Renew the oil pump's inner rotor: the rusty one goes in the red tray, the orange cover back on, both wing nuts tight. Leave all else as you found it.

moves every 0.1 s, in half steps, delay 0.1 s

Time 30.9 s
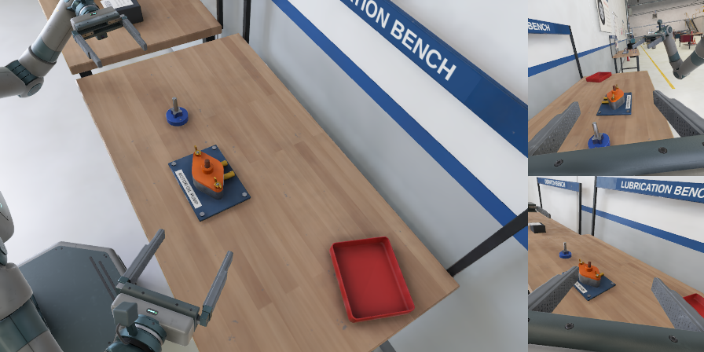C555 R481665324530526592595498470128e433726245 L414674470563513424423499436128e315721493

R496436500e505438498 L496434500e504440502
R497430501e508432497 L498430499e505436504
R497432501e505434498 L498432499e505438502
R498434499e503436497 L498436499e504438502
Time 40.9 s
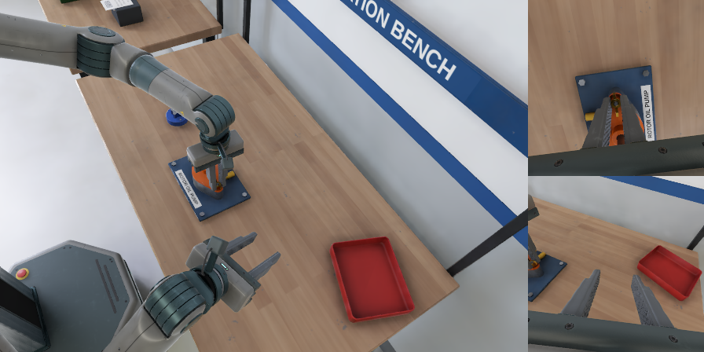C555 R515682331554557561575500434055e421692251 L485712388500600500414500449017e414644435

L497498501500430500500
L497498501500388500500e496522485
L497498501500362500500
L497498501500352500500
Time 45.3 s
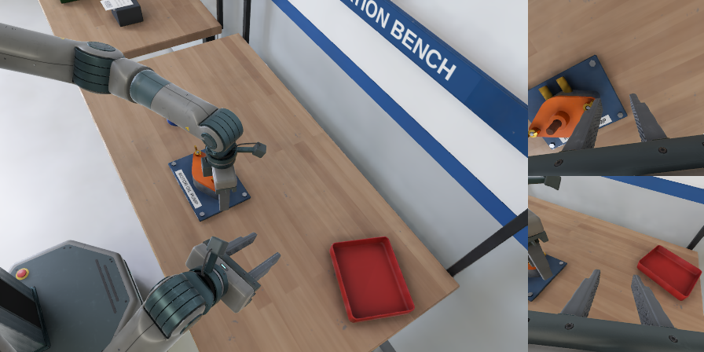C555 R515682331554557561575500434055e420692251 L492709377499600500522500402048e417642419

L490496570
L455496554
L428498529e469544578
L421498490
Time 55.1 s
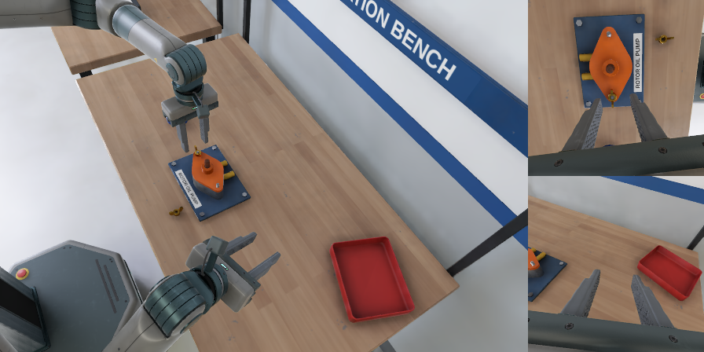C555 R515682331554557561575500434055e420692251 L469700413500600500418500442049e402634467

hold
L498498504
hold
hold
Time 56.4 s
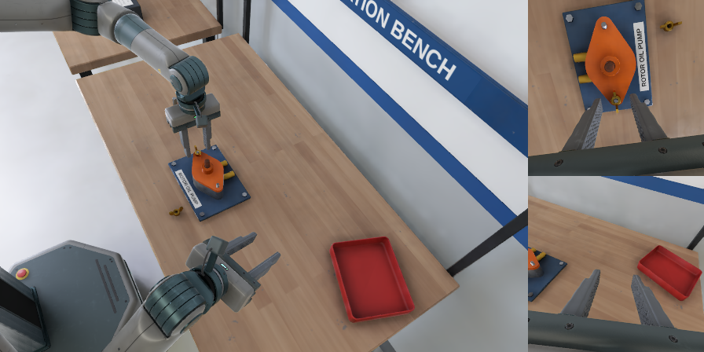C555 R515682331554557561575500434055e420692251 L469710415500600500414500449049e401639466

hold
L496508500500500500500
L497502501
Le501508494
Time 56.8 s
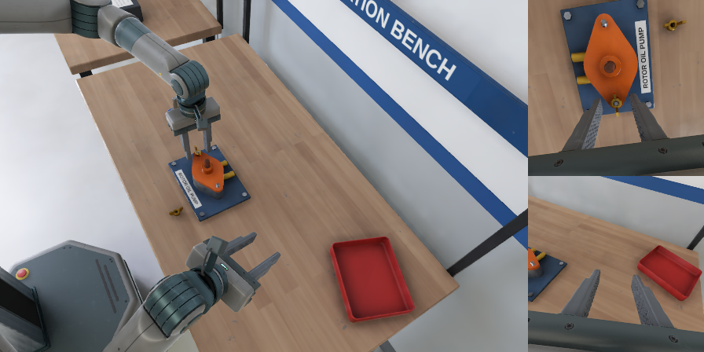C555 R515682331554557561575500434055e420692251 L469712415500600500414500449049e401640466

hold
hold
hold
hold
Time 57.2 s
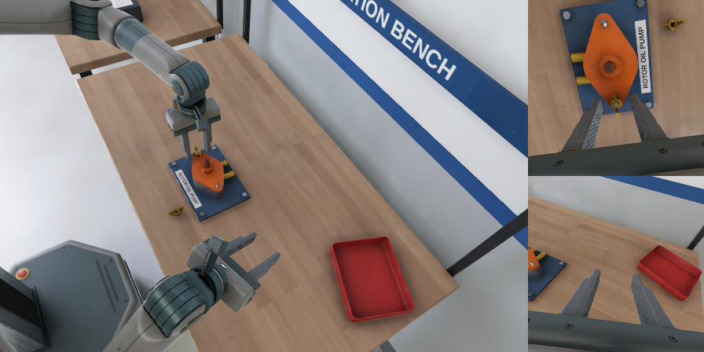C555 R515682331554557561575500434055e420692251 L469712415500600500414500449049e401641466

L498496499500500500460
L498496499500500500460
L498496499500500500460
L497496501500500500483
hold
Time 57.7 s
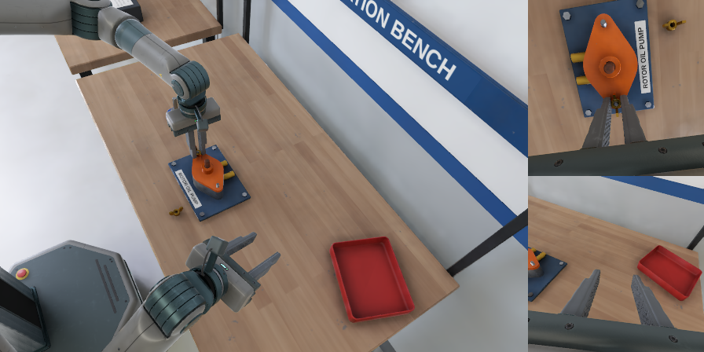C555 R515682331554557561575500434055e420692251 L469712415500600500414500449017e401641466

hold
L497496501500476500500
L497496501500430500500
L497496501500388500500
L497496501500362500500
L497496501500352500500
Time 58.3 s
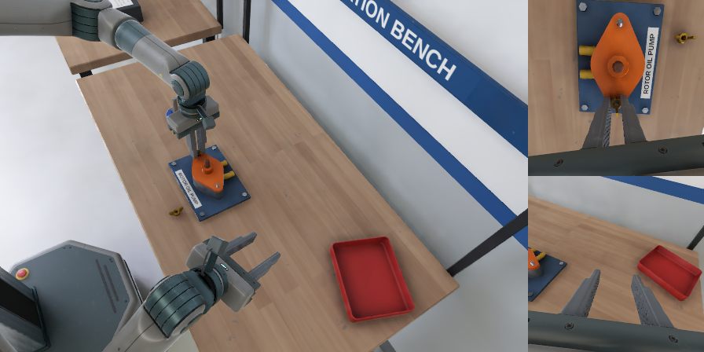C555 R515682331554557561575500434055e420692251 L469712415500600500432500427017e400642465

L497496501500350500500
L497496501500374500532
L497496501500418500500
hold
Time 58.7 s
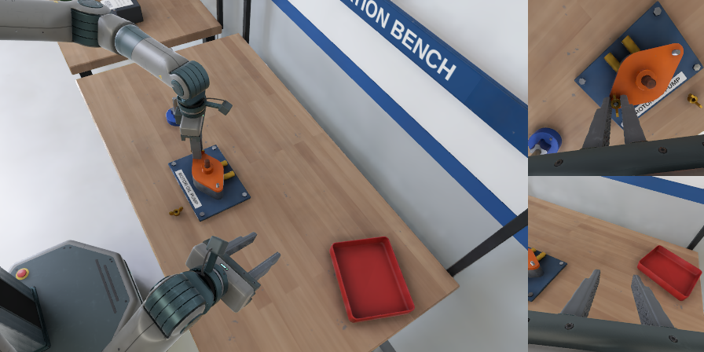C555 R515682331554557561575500434055e420692251 L469712415500600500504500400023e400646464

L496500500500486500500
L504494506
L517482516
L527476532
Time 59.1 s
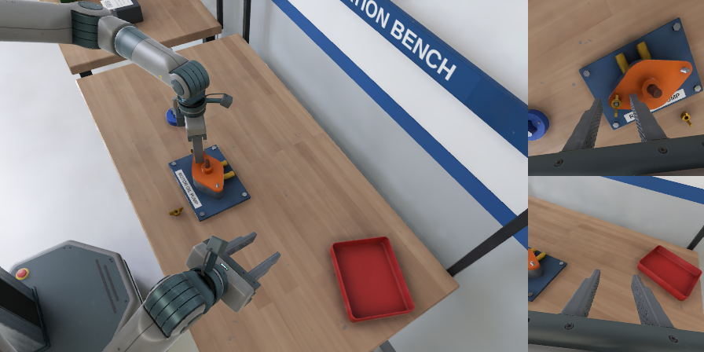C555 R515682331554557561575500434055e420692251 L469712415500600500522500402049e399647464

L529480553
L512490565
L485496568
L454498554e461512548
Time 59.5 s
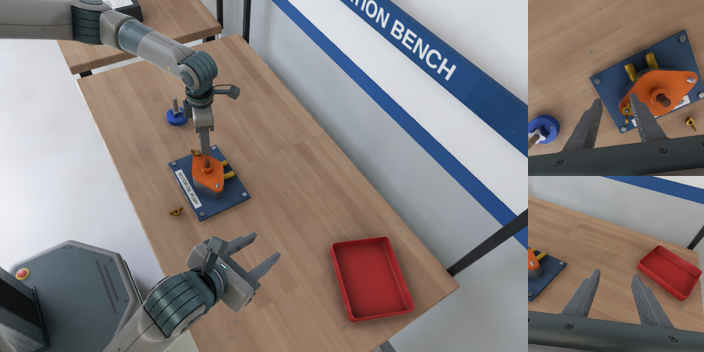C555 R515682331554557561575500434055e420692251 L474709421500600500522500402049e400644465

L427498526
L423498491
L436498458
L468498439
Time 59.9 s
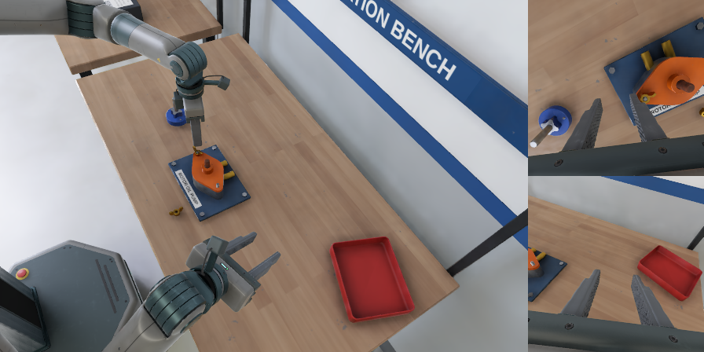C555 R515682331554557561575500434055e420692251 L464709427501600500522500402049e392647474

L503498431
L537500447
L565498473
L572498511
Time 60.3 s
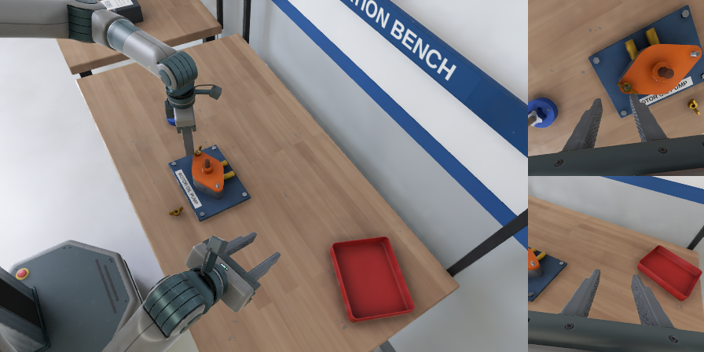C555 R515682331554557561575500434055e420692251 L464709418500600500522500402048e396647469

L560496543
L528496563
L491496568
L455498554
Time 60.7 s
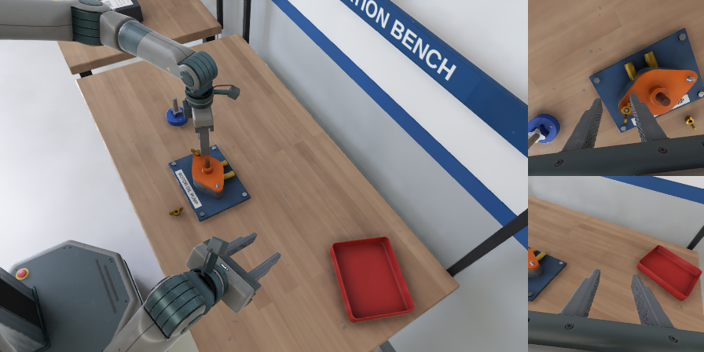C555 R515682331554557561575500434055e420692251 L474709421499600500522500402049e400644465

L427498526
L421498490
L435498459
L468498439
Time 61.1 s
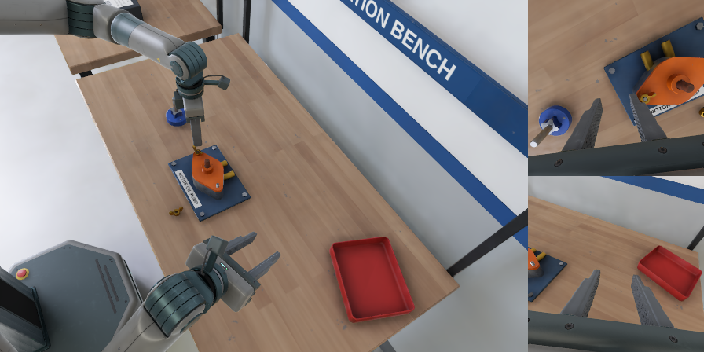C555 R515682331554557561575500434055e420692251 L464709426501600500522500402049e392646474

L504498434
L539498448
L565498473
L571496508
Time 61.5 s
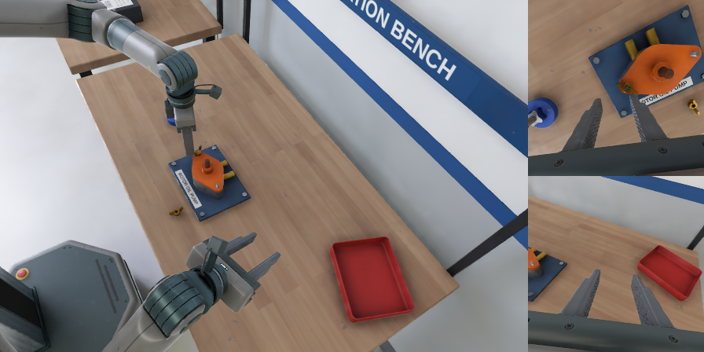C555 R515682331554557561575500434055e420692251 L464709418500600500522500402048e396647469

L558496542
L528496563
L490498570
L455498554
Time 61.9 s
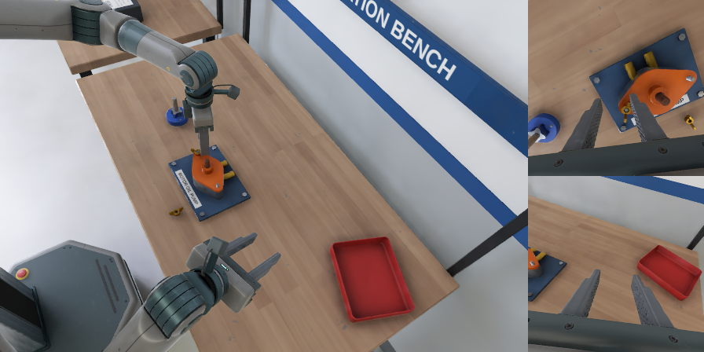C555 R515682331554557561575500434055e420692251 L474709421499600500522500402049e400644465

L427496526
L423498491
L436498458
L468498439
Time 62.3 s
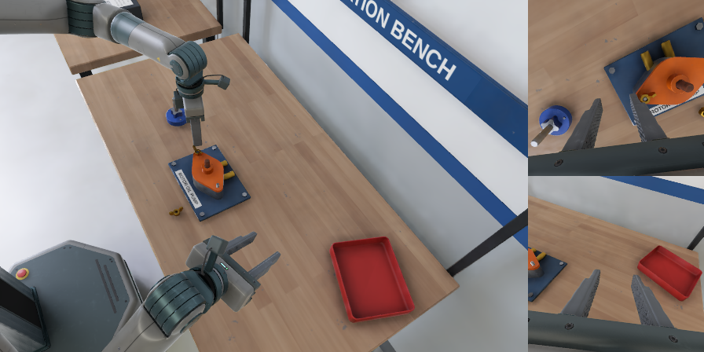C555 R515682331554557561575500434055e420692251 L466709427500600500522500402049e393645473

L504496434
L539496448
L565496473
L571496508
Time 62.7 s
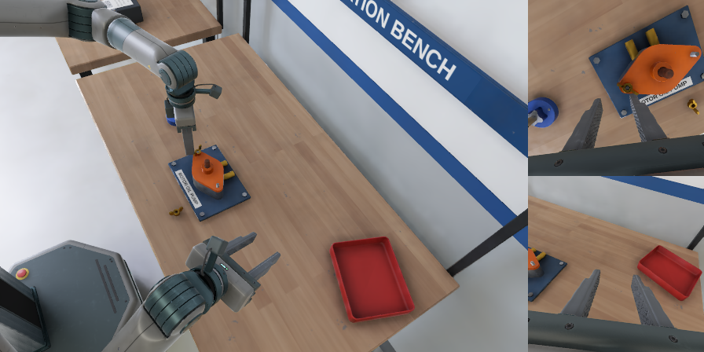C555 R515682331554557561575500434055e420692251 L465709417500600500522500402048e398646467

L560496543
L526498563
L490498570e476504533
L455498554
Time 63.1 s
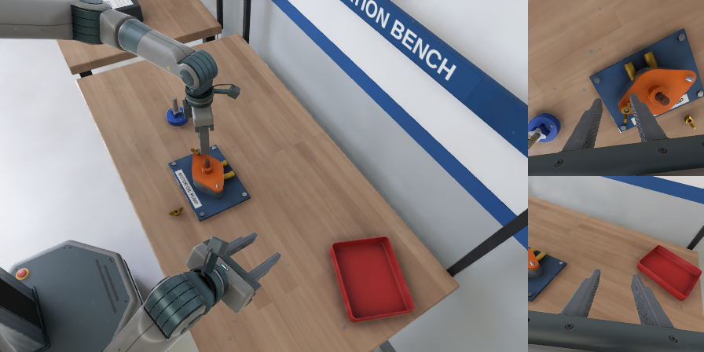C555 R515682331554557561575500434055e420692251 L474709422499600499522500402049e399644466

L427498526
L423498491
L436498458
L468498439
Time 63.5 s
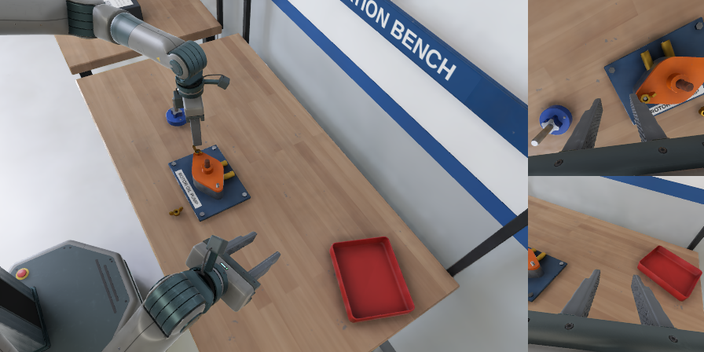C555 R515682331554557561575500434055e420693251 L465709427500600500522499402049e393646473

L504500434
L539500448
L565498477
L568496509
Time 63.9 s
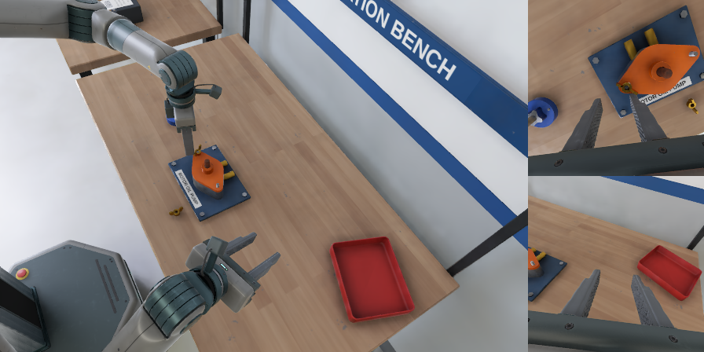C555 R515682331554557561575500434055e420692251 L464709418500600500522500402049e396647469

L552496535
L519498526
L483500488
L469506462
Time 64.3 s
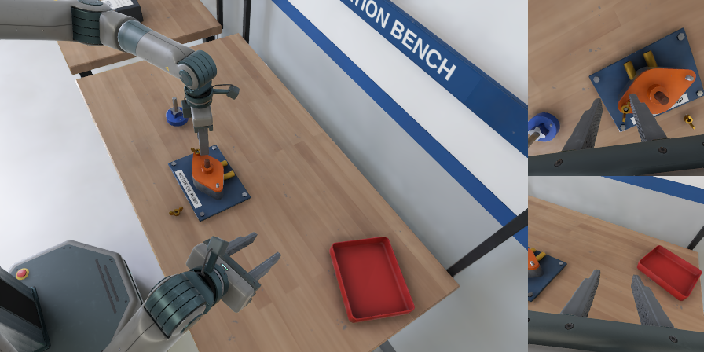C555 R515682331554557561575500434055e420692251 L473709420500600500522500402049e400645465

L472514461
L484514477
L493510492
hold
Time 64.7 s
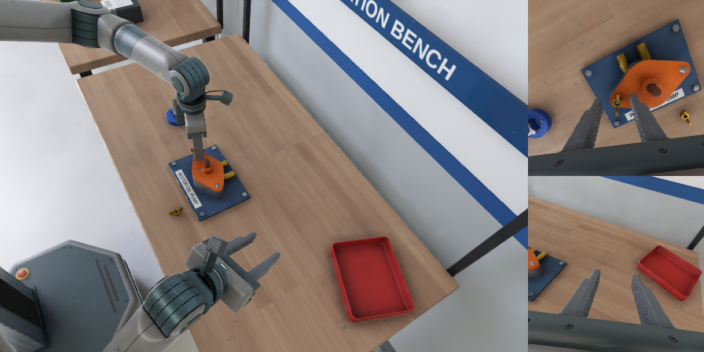C555 R515682331554557561575500434055e420692251 L469710415500600500522500402049e399647464

L497500501
hold
hold
L498498499500500500460
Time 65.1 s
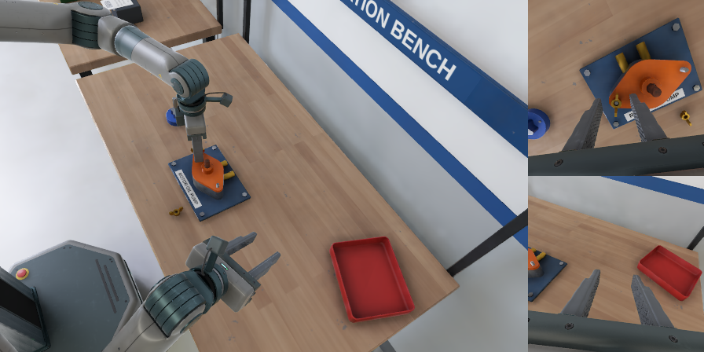C555 R515682331554557561575500434055e420692251 L469711415500600500522500402049e399647464

L497498501500500500460
L497498501500500500464
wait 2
L497494501
L497490501
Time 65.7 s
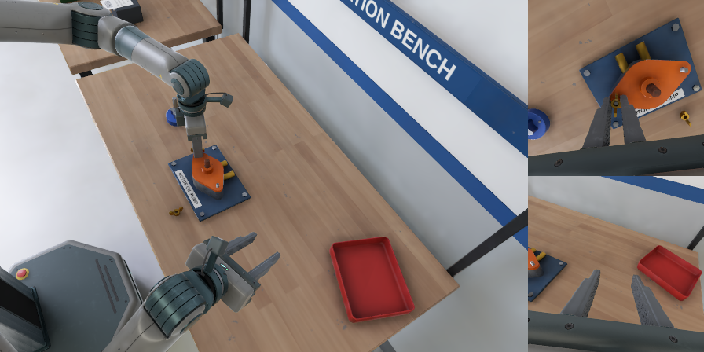C555 R515682331554557561575500434055e420692251 L469711415500600500522500402016e399647464

hold
hold
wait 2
L496492500
L494488499500498500500
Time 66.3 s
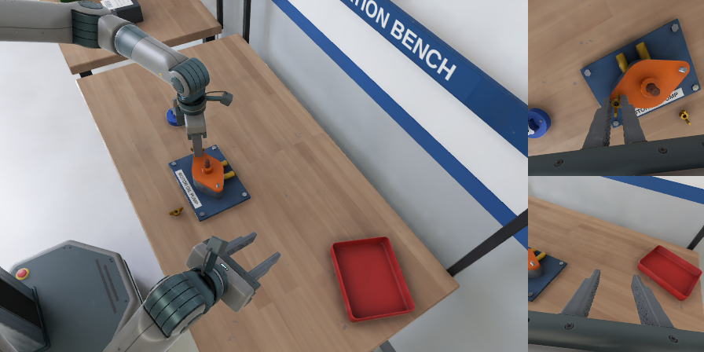C555 R515682331554557561575500434055e420692251 L469710415500600500522500402016e400647464

L485480493500494500500
L475478487500488500500
L458478472500480500500
L440484462500470500500
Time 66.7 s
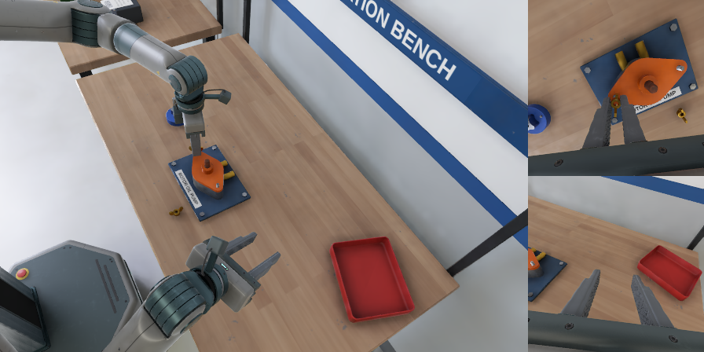C555 R515682331554557561575500434055e420692251 L468708414500600500524500403016e399646465

L424494450500462500500
L415506446500456500500e482528505
L415524446499454502500e485524504
L422540449499452502500e485532500
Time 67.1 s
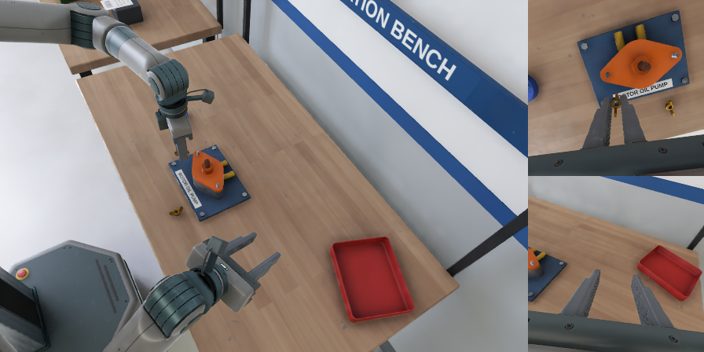C555 R515682331554557561575500434055e420692251 L458707407501600500542500409016e397650466

L432558456499452502500
L446572464499454502500
L461574475500460500500
L473570483500468500500
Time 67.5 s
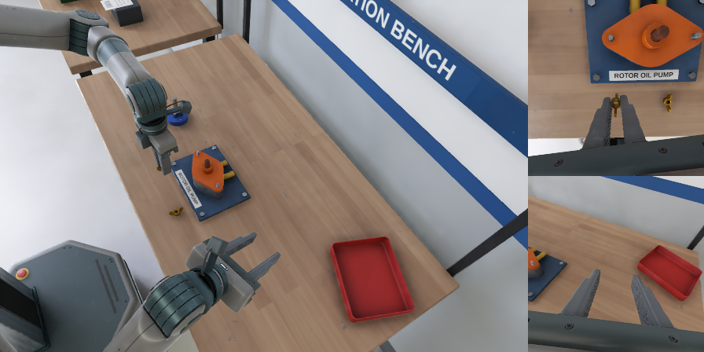C555 R515682331554557561575500434055e421693251 L447715400500600500564500423016e394656466

L483554490500480500500
L491538496500488500500
L496524500
L497514501
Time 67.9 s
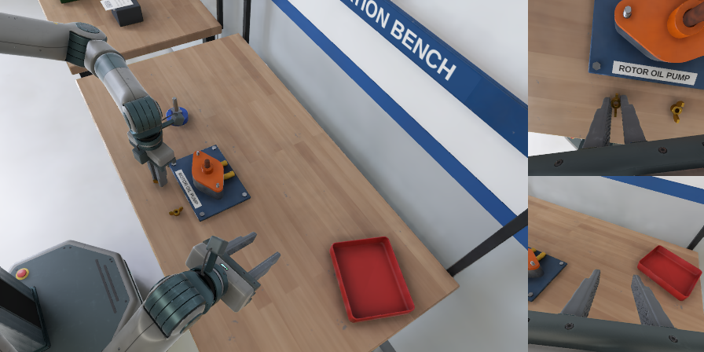C555 R515682331554557561575500434055e421693251 L444725397500600500574500433016e391663464

hold
hold
hold
L497500501500500500518
hold
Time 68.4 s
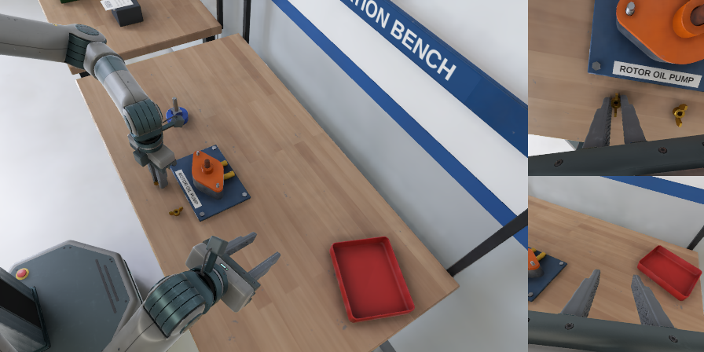C555 R515682331554557561575500434055e421693251 L443726398500600500575500434016e390664464

hold
hold
L498494499
L498486499
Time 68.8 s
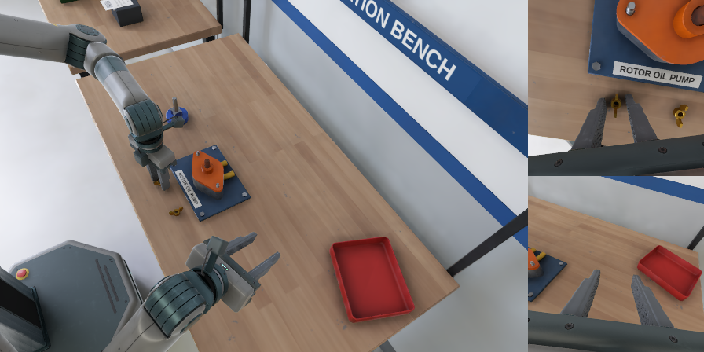C555 R515682331554557561575500434055e421693251 L443727398499600500575500434034e390664464

L498474499499502497500
L500462500498504495500
L504454502497510492522
L508446501495518487500
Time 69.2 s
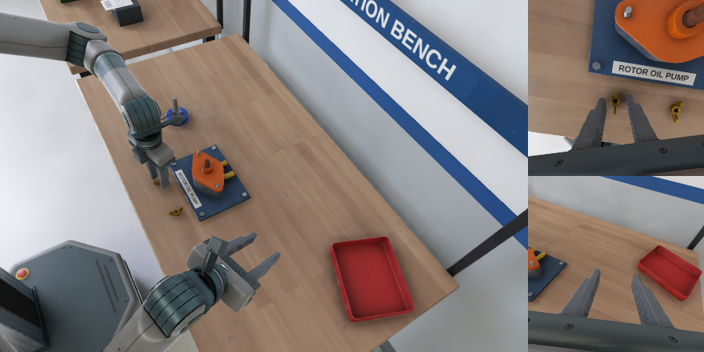C555 R515682331554557561575500434055e421693251 L444723397501600499574499433037e391663464

L512446503493526481500
L514448502492532479500
L516454503492538474500
L517454501493540473500
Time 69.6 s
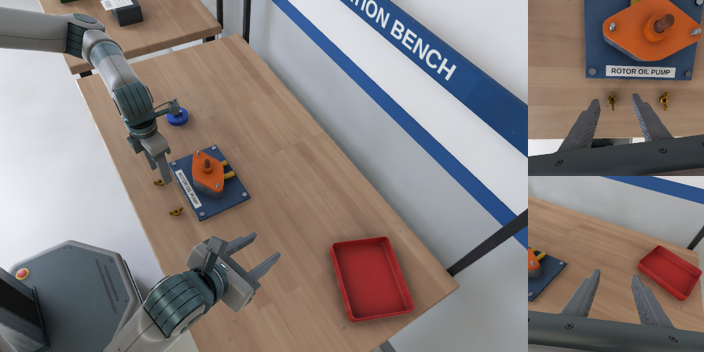C555 R515682331554557561575500434055e421693251 L446715398510599495564490423056e390659469

L517456501494540471500
L517454501494540471500
L517454501496538470500
L518454504497538468500
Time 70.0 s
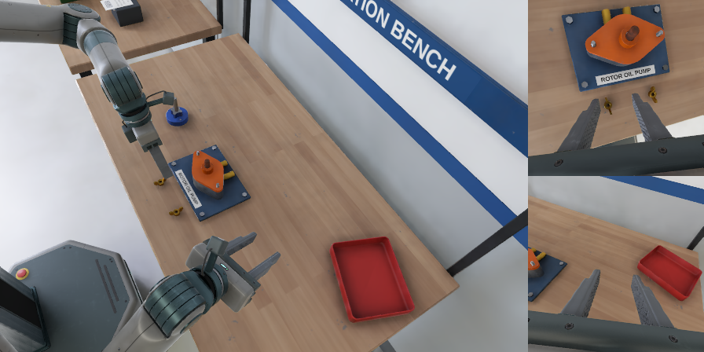C555 R515682331554557561575500434055e421693251 L449708398524596488542478412056e386656475

L519454502498538466500
L518454504500538467500
L521456503502538466500
L523460504502536466500
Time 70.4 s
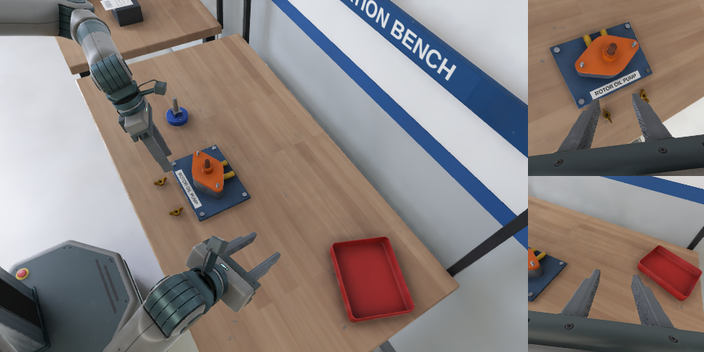C555 R515682331554557561575500434055e421693251 L452701398537591481519472406056e382654481

L528468506503536464500
L533476509505534465500
L537482510506534463500
L541488512508532462500e470498523
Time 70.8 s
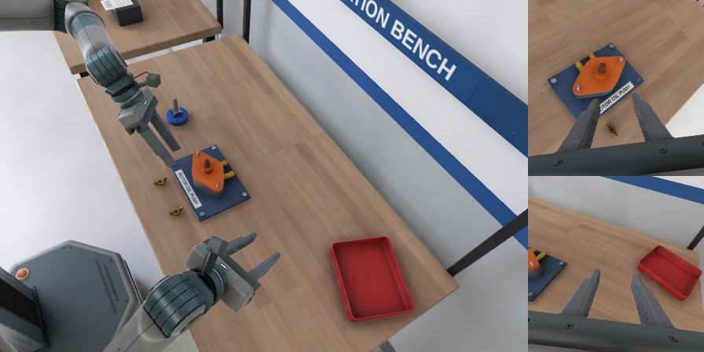C555 R515682331554557561575500434055e421693251 L457696399549583474494473404056e377652486

L543490513508532462500
L542490515509530460500
L543490513511530461500
L542490515511528461500
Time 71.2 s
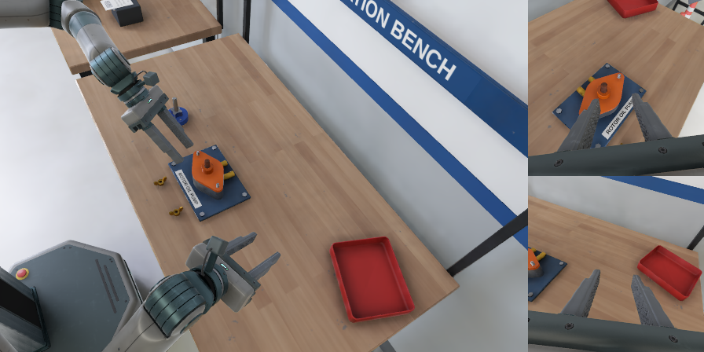C555 R515682331554557561575500434055e420692251 L465695401561573468473481406056e373652489

L541494512513526462500
L534502511511522466500
L528514511509518471500
L518522508505512478500
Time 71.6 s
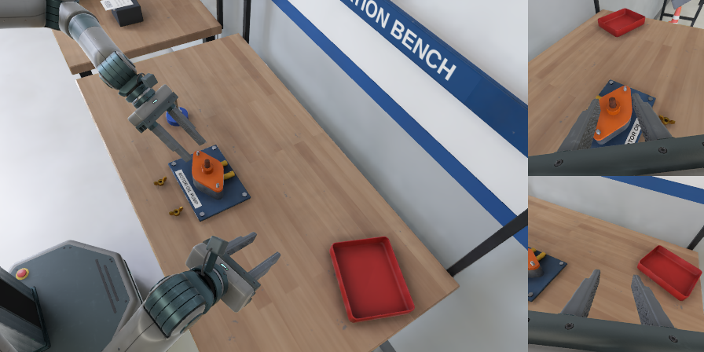C555 R515682331554557561575500434055e420692251 L471695402569562463457494410056e369654491

L511524505504508486500
L505522502
L502516501502502496500
L500510500
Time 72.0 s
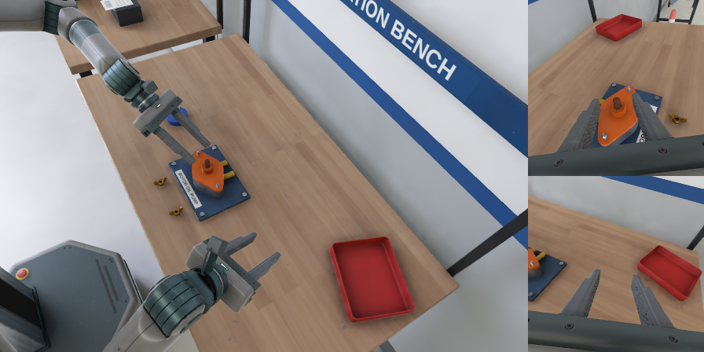C555 R515682331554557561575500434055e420692251 L474698403572558461453500412056e366657491

hold
hold
hold
L501500498e505496498
L504506495e509498495
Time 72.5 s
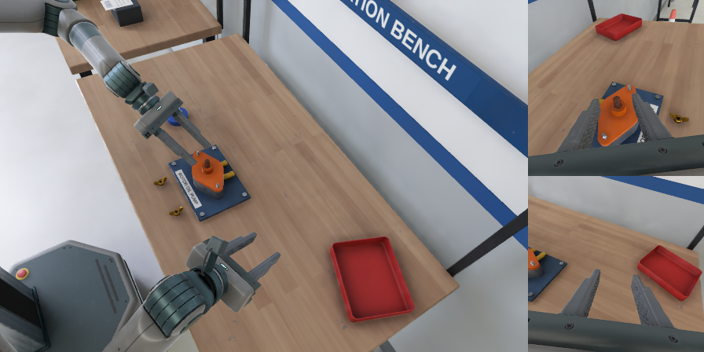C555 R515682331554557561575500434055e420692251 L474700403572557461452500412056e366659490

L513514491e514504489
L518524489e517512481
L521534488e517520477
L519540487e515524476
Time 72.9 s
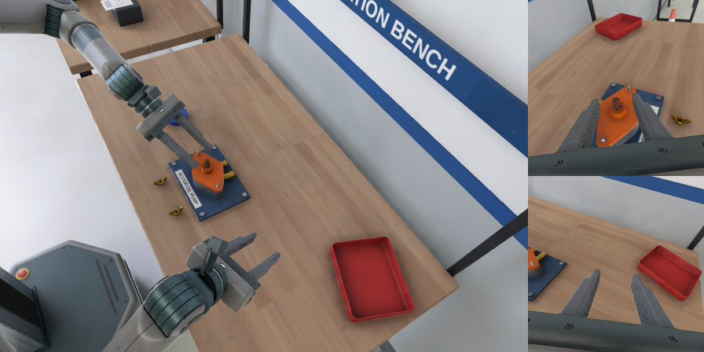C555 R515682331554557561575500434055e420692251 L476702402572557461452500412056e367659489

L513540491e509524480
L507534494e505520485
L503522499e500512491
L500512500e501508494
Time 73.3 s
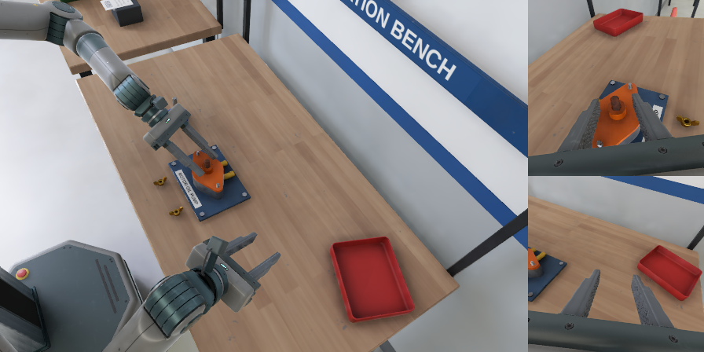C555 R515682331554557561575500434055e420693251 L479708400572557461452500412056e369663485

L498506499e502504496
Le501502498
hold
L497498501
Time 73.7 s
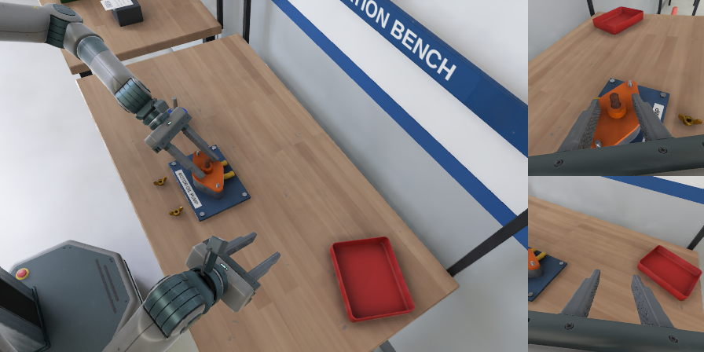C555 R515682331554557561575500434055e420692251 L479710400572557461452500412056e369664485

L497498501500500500460
L497498501500500500460
L497496501500500500460
hold
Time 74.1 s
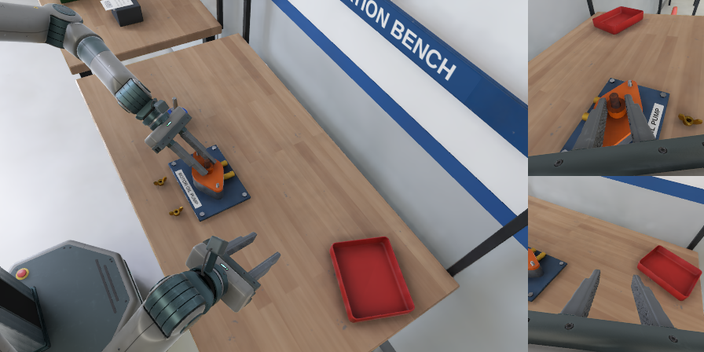C555 R515682331554557561575500434055e420692251 L479710400572557461452500412031e369664485

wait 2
L497492501
L497488501
L497476501
L497466501
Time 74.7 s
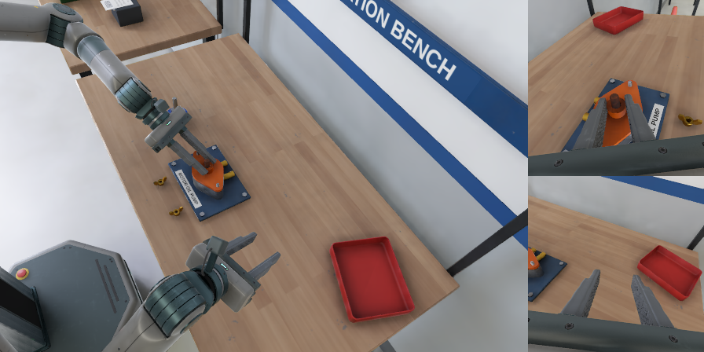C555 R515682331554557561575500434055e420692251 L479709400572558461452500412031e369663485

L496450500e510472511
L497436503e511466514
L495422511499498497500e510454522
R495498502500500500489 L496420524e503448528
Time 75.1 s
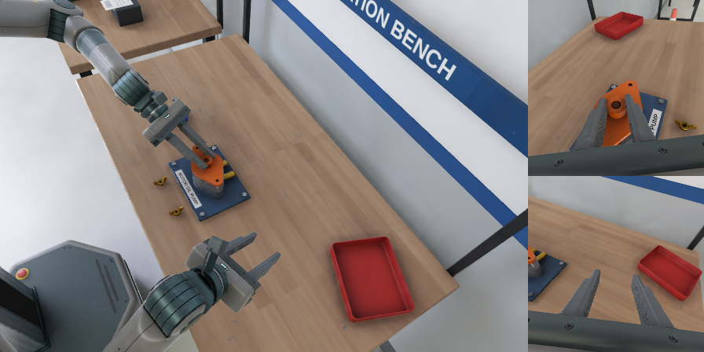C555 R515682331554557561575500434055e420692251 L479702400572557461453500412031e370660486

R491498511500498500500 L492426551500494500500
R481500527500496500500 L490438579500492500500
R466506550500492500500 L488454609500490500500
R453510575500488500500 L487468635500486500500e437452557
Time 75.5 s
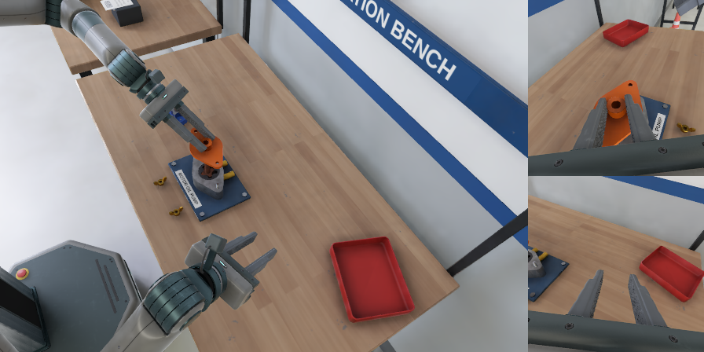C555 R514682333554557562576500435044e420693252 L478691408573557463455500411031e369652492

R437516601500484500500 L487478650500486500500e430450556
R426518618500480500500 L486484656500484500500e428450553
R420518628500478500500 L486486656500484500500e427452548
R418520632500478500500 L484488655500484500500e428458542
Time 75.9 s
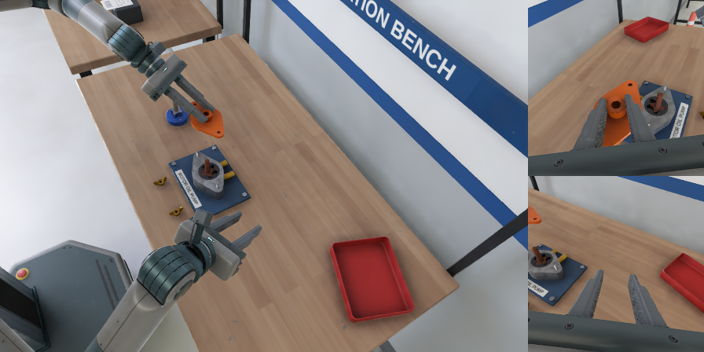C555 R505685349548557566581500441044e421696257 L477688432576558469462500407031e358645501

R417520634501478498500 L484490655500484500500e432458537
R417520634503478499500 L483492657500484500500e437458533
R414520635503478499500 L484490655500484500500e444460527
R416520631503478499500 L484488655500484500500e447458524
